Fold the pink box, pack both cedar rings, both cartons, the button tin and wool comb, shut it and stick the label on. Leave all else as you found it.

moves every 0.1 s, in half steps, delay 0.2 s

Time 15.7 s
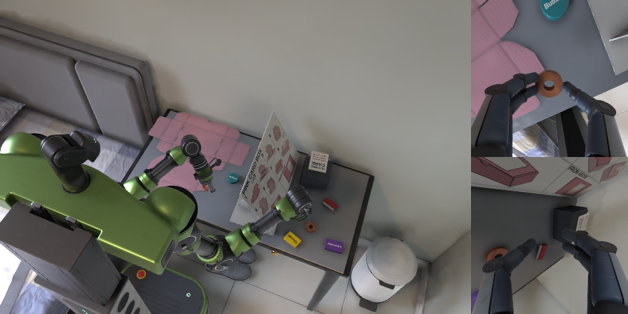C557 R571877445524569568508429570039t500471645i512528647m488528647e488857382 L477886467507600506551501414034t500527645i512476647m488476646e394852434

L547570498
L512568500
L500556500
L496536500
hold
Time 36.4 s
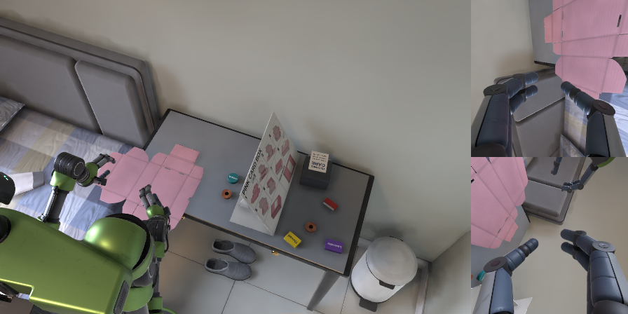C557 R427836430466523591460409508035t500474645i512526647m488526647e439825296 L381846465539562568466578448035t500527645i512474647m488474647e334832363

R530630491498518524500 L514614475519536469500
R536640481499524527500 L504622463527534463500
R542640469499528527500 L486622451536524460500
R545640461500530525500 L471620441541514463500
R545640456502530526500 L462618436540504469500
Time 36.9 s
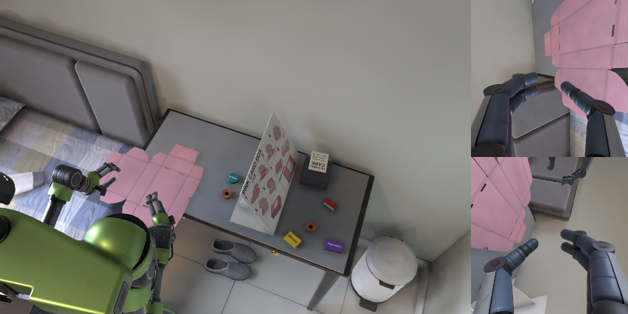C557 R431852430470520593470405511035t500474645i512526647m488526647e436824293 L383860462558550565470587460035t500527645i512474647m488474647e330833353

R542642457503532524500 L461620435536500476500
R539644462501530523500 L468624441528500483500
R534646471501528519500 L480630450520500488500
R526648482501522514500 L495632468513502493500
R518642492501518510500 L502628483506504497500
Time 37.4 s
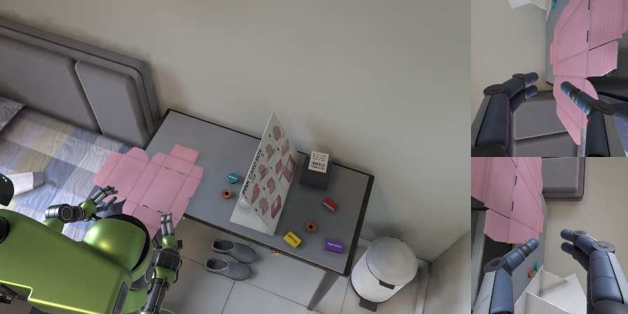C557 R439878423485516598488402514035t500474645i512526647m488526647e431823291 L379881452569522569486598483035t500527645i512474647m488474647e327830334

R511604497 L506594494
hold
R504522497499502502500
hold
hold
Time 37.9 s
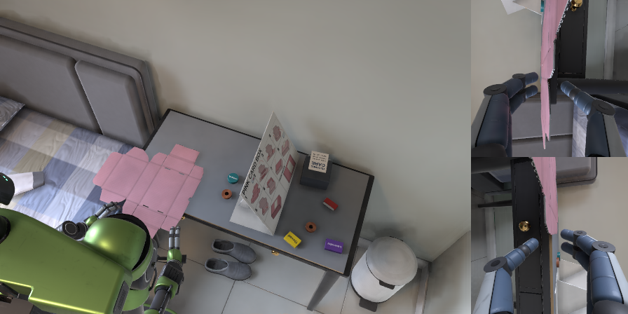C557 R443905420497513599499401513035t500474645i512526647m488526647e433827301 L378905447572513569490599491035t500527645i512474647m488474647e328831340

hold
hold
hold
R500498500 L500500500
R499498502 L502500501
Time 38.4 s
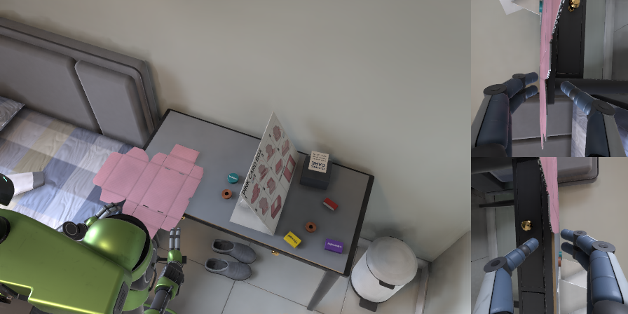C557 R444906420497514599500401514035t500474645i512526647m488526647e433827301 L378906447572514568490599491035t500527645i512474647m488474647e328831340

hold
hold
hold
R497498521t500503500i500496500m500496500 L516498513t500496500i500504500m500504500
R495498543t500504500i500495500m500495500 L532498529t500495500i500505500m500505500
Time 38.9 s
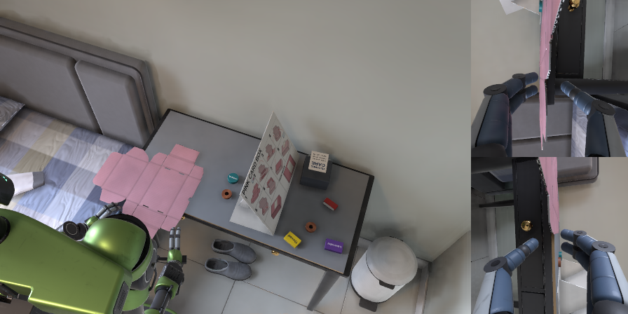C557 R444906420497514599500401514035t500474645i512526647m488526647e433827301 L378906447572514568490599491035t500527645i512474647m488474647e328832341

R492498564t500504500i500495500m500495500 L546498541t500495500i500505500m500505500
R491498570t500500501i500499500m500499500 L551498544i500502500m500502500
R492498573t500505499i500495499m500495499 L552498547t500491497i500507498m500507498
R492498569t500502500i500498500m500498500 L549498543t500497499i500503499m500502499
R494496549t500505499i500496499m500496499 L535498531t500493498i500506499m500506499
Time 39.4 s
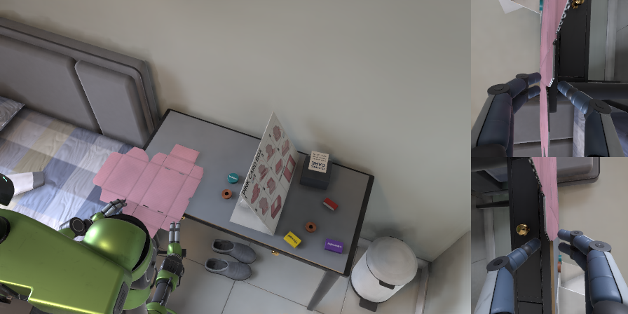C557 R443905429497513599500401513026t500477645i512521647m488521647e435829307 L384906453572514569490599491025t500522645i512479647m488479647e328832347

R495498525t500499500i500501500m500501500 Lt500503502i500498501m500499501
Rt500500501i500501500m500501500 Li500498501m500498501
hold
hold
Lt500501500
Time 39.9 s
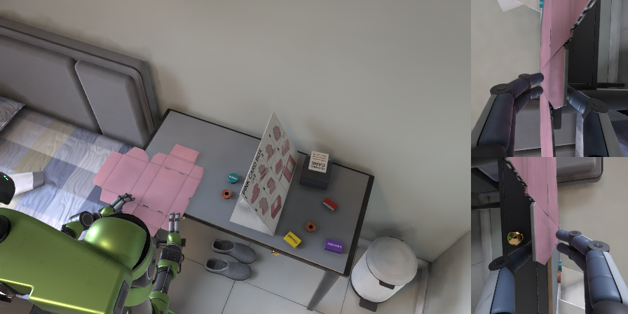C557 R442905438497514599500401514022t500480645i512519646m488519646e437831314 L391905459572514569490599491019t500518645i512482646m488482646e330833354

hold
Rt500505499i500497500m500497500 Lt500495500i500504500m500503500
Rt500506499i500496500m500496500 Lm500504500
Lt500495500i500505500m500504500
Rt500505500i500496500m500496500 L499498497t500494500i500505500m500504500
Rt500504500i500496500m500496500 Lt500494500i500505500m500504500
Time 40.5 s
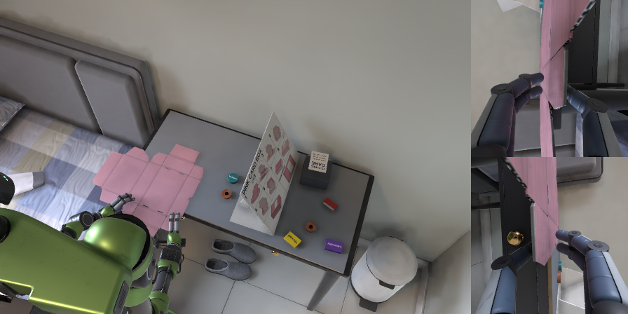C557 R442905438497514599500401514016t500483645i512517646m488517646e437831314 L391905459572514568490599491016t500516646i512484646m488483646e330833354

Rt500504500i500496500m500496500 Lt500494500i500505500m500504500
Rt500504500i500496500m500496500 Lt500494500i500505500m500504500
Rt500504500i500496500m500496500 Lt500497500i500505500m500504500
Rt500504500i500496500m500496500 Lt500500499i500501500m500505500
Rt500502500i500496500m500496500 Li500500499m500505500
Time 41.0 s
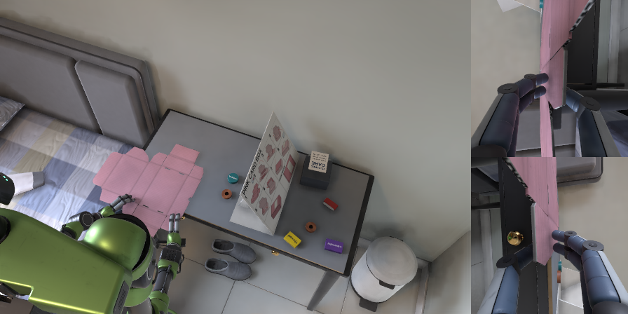C557 R441905438497514599500401514005t500490645i512512646m488512646e437831314 L391905459572514568490599490002t500509646i512490647m488488646e330833354

Rt500501500i500501500m500499500 Lt500500499m500502500
Rt500510495i500493497m500493497 Lt500488495i500509497m500506497
Rt500520489i500486493m500486493 Lt500478489i500517493m500513493
Rt500526484i500480490m500480490 Lt500472484i500521490m500519490
Rt500524485 Lt500474484i500521489
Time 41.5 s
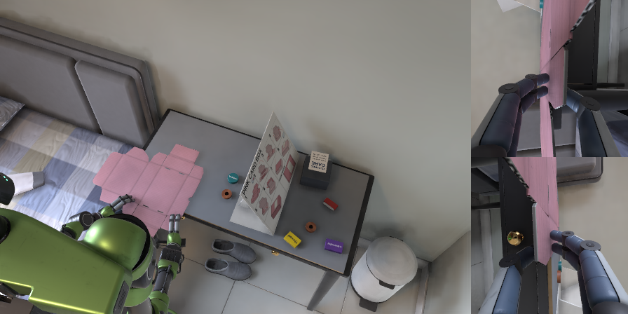C557 R441905438497514599500401514000t500493645i512509646m488509646e437831314 L391905459572514568490599491000t500508645i512492646m488492647e330833354

Rm500480490 Lt500475485m500519490
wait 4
R499498497499498497500 L499498497501500503500
R499494497495498488500 L499494497507500513500
R498488499493496476500 L501488498513502526500
R496480500487494457500 L504480497524506543500
R495474502484492441500 L506474497533508557500
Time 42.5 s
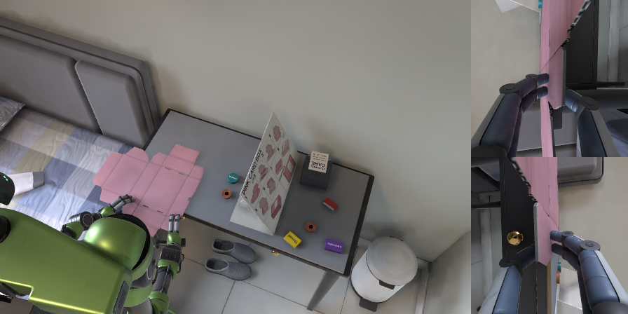C557 R441905438497514599498401514000t500494644i512508646m488508646e437831314 L391905458571514569489599491000t500506645i512492646m488492646e330833353

R492470502484492430500 L510468494541510566500
R489466508486492422500 L515466494546510569500
R484464509488492418500i500480490m500484492 L520464493550510571500i500523488m500516491
R479464513488490418500 L524466493553510570500
R473468515491490417500 L530468491556512568500
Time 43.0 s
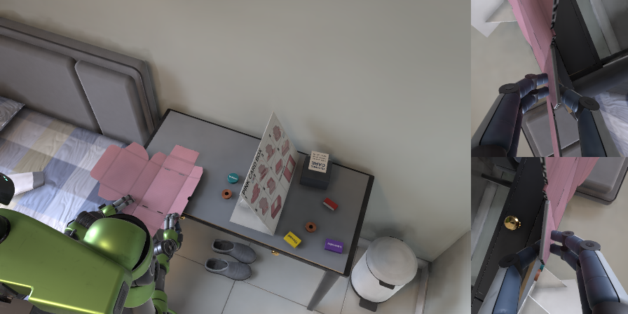C557 R441902437499525597461411523000t500493645i512509646m488505645e441830312 L391902458568526569454588512000t500507645i512491646m488495645e327832348

R471472516493488418500 L533470491557516566500
R469478515496482420500 L535476490557522561500
R469480515498478421500 L535480490557528561500
R473486512498476428500 L536486488555530562500
R474490511497478439500 L535490487551532565500
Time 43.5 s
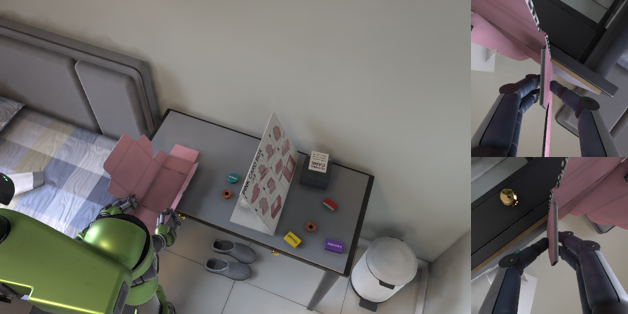C557 R437896439508530595415452523000t500493644i512508646m488506646e444831318 L396896456560530574422543546000t500506645i512492646m488493645e325832349

R480494507496482454500 L536494485546532566500t500477487i500523488m500518491
R484496507496488470500 L535498487542532569500
R488496505497492480500 L535502487538532571500
R491498504498494487500t500522487m500482490 L532504488536530575500
R492498502499494490500 L530508487534528576500i500524487m500520489
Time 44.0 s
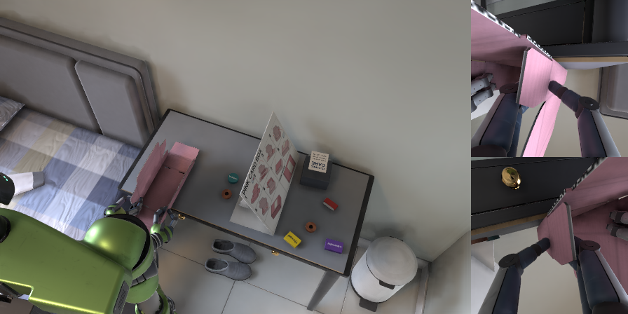C557 R433895441507530595402485512000t500494644i512508646m488507646e444832323 L402896454561535571427489568000t500506644i512492646m488492646e327833352

R492498502499494490500 L527510488532524575500
L522508489524518556500
hold
hold
hold
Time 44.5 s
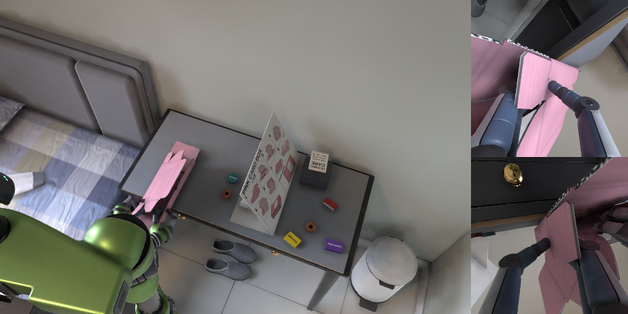C557 R432895441507530595401492509000t500494643i512508646m488507646e444832323 L406898452552548571454446570000t500506644i512491647m488492647e330833355

L503500495502504501500
Lt500478488i500526485
hold
hold
R495498504501498498500t500521489i500479489m500481489 L506502494507504513500
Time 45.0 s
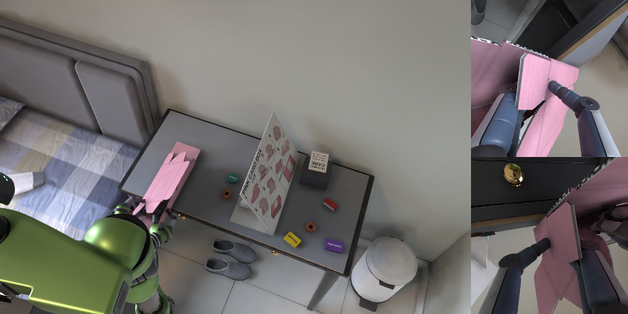C557 R432895441506531595401492509000t500494643i512508646m488507646e444832323 L407898452551549571456443570000t500506644i512491647m488492647e330833355

R495498504500498496500 L508504493512506520500
R493498505498494487500 L506502494507504513500t500479489
R489498508494490478500 L502498496497502494500
R484498509490486465500 L494494499488498473500
R478500511486482451500 L487490502481496455500
R475502512481478444500 L485488503479492447500
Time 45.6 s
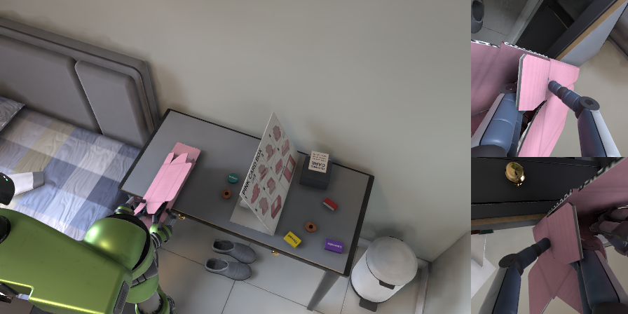C557 R432895441506531595400498507000t500494643i512508646m488507646e443832324 L407898452548549573460439568000t500506644i512491647m488493647e331833356

R473504512478476440500 L482486504477488442500
R475506512477478439500 L484488505477484442500
R476510510475480438500 L481490505475482443500t500480490i500526485m500521488
R477512508476482436500 L483490506475482443500
R478514506476486436500i500477487m500481489 L483492506475482445500
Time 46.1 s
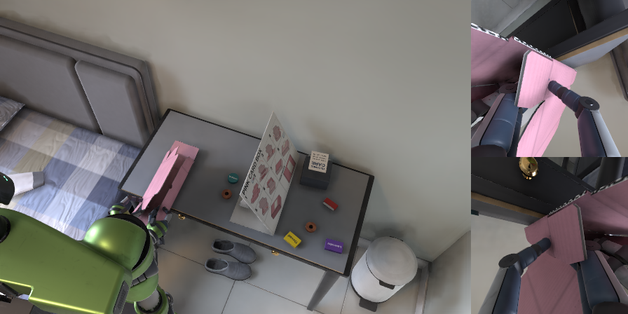C557 R428896443507541591406533492000t500494643i512509646m488507646e442832327 L404896453558541570438466571000t500506644i512492647m488492647e328833353

R481512505480488445500 L485494506478482453500
R485510503485492457500 L490496506481486464500
R492506498494494483500 L494496506488490477500m500522487
R500500496502496505500
R508496493511500534500 L503494504497498494500
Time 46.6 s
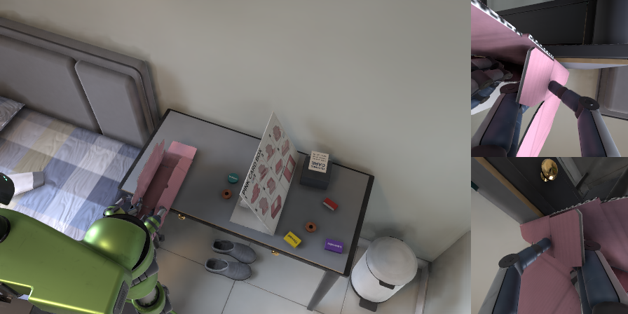C557 R425898445518550585426564478000t500494644i512510647m488507646e439833334 L401896454562532572424500565000t500506644i512493646m488492647e326833352

R515490490518504551500
R517488486523510561500t500520490i500476487 L504496502497500496500
R519488486526514565500
R519490486528518566500 L502498501
R521490487527520567500 L500498500499498497500
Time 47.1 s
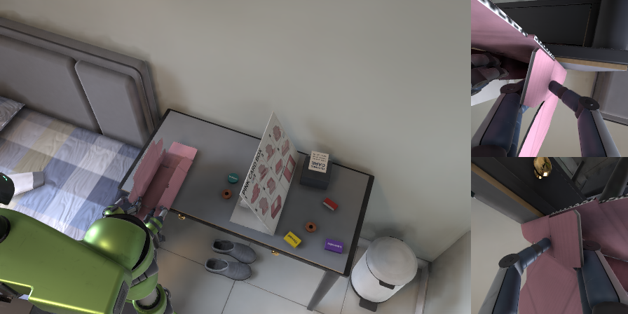C557 R426897445511546588415550484000t500494644i512509646m488507646e441833330 L400895454562531572423507563000t500506644i512493646m488492647e326833351

R523492488525522566500
R522494489522524564500 L500498500499498497500
R519498490516522557500 L501498498499500497500
R515498490512518545500
R510498494507510529500
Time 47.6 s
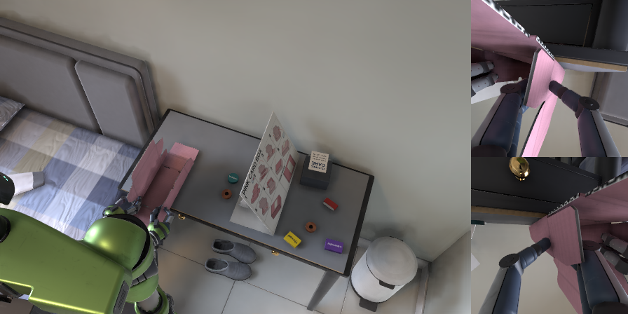C557 R430895443506535594401513501000t500494644i512509646m488508646e443832325 L400895455562530573422508562000t500506644i512493646m488492647e326833351

Rm500480488
hold
R499498497502500501500 Lt500480490m500522487
hold
hold
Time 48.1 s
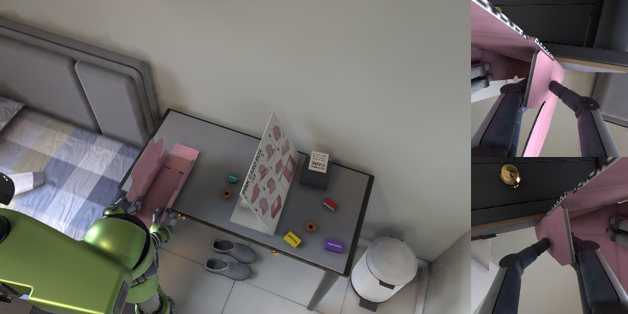C557 R432895442506530595401487511000t500494644i512508646m488508646e443832323 L400895455562530573422509562000t500506644i512493646m488492647e326833351

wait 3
L499498497
hold
hold
Rt500510496i500488495m500489495 Lt500490496i500513493m500512494
Rt500501500i500499500m500499500 Lt500499500i500501500m500501500
Rt500499500i500501500m500501500 Lt500501500i500499500m500498500
